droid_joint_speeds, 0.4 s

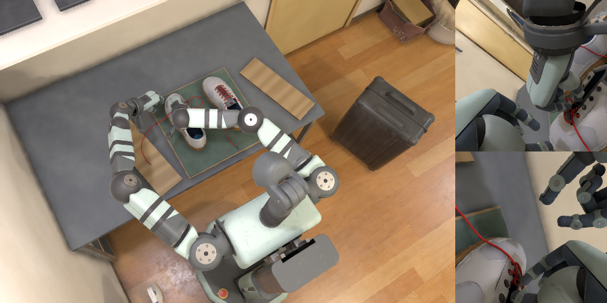R joints 103 -13 71 54 77 23 -36, 611 13 867, 9 -39 -92, 99 11 5, 3, tips 13 28 104, 13 50 105, 5 37 62, -8 34 56. L joints 107 26 54 60 7 -48 -85, 639 88 918, 6 -29 -95, -29 91 -30, 9, tips 13 -24 104, 13 -55 105, 6 -37 62, -8 -34 55. Torso joints 639. Base. Camera -30 280 2260, 27 -23 -94, -51 -86 6

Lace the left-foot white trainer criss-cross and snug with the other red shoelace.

[-0.08, -0.11, -0.12, -0.18, -0.03, 0.00, -0.11, 0.98, 0.000, -0.004, 0.002, 0.000, 0.003, 0.002, 0.000, 0.000, 0.003, 0.000, 0.000, 0.003, 0.00, 0.00, 0.00, 0.00, 0.00, 0.00, 0.00, 0.89, 0.000, 0.000, 0.000, 0.000, 0.000, 0.000, 0.000, 0.000, 0.000, 0.000, 0.000, 0.000, 0.000, 0.000, 0.000, 0.000]
